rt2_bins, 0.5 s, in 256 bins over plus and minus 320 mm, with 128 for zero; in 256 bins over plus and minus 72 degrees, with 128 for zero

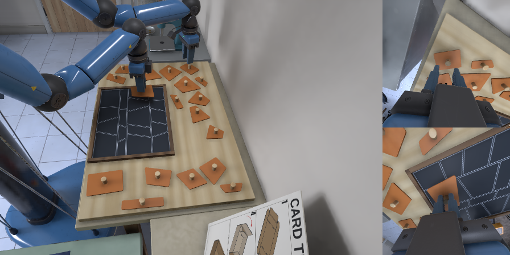R 425 135 82, 1 -1 -100, -20 -98 0, 14. L 631 332 76, 0 0 -100, 31 -95 0, 35. Base. Camera 473 -619 682, 14 66 -74, 99 -14 6

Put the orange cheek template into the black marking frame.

0 122 138 125 128 128 119 255 131 128 125 128 127 131 161 128 128 128
